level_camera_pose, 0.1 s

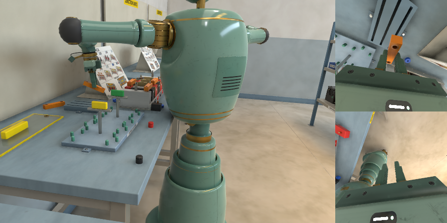R 281 166 1682, 1 100 -1, 80 0 60, 20. L -341 279 1251, 13 99 1, -9 0 100, 21. Base. Camera 397, 2 30 95, 100 -5 0
R570542670501600499580500560020 L415570563513599501491500600021 B500500500

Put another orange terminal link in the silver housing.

L415570563513599501491500600010 B505493499
